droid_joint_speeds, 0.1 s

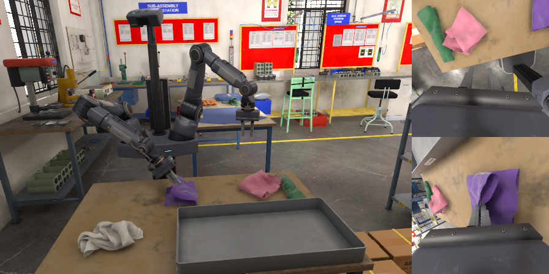R joints 5 70 35 98 -70 17 77, 468 113 75, 12 60 -79, -6 -79 -61, 3. L joints -24 22 -74 99 10 59 -70, 351 467 258, 0 0 -100, -34 -94 0, 30. Torso joints 580. Base. Camera 1581 164 665, -95 7 -32, 9 100 -3

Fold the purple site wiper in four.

[0.40, 0.18, 0.06, 0.03, -0.02, -0.16, -0.36, 1.00, 0.03, 0.01, 0.02, 0.01, 0.02, -0.03, -0.01, 0.73, 0.009, 0.000, 0.000, 0.00]
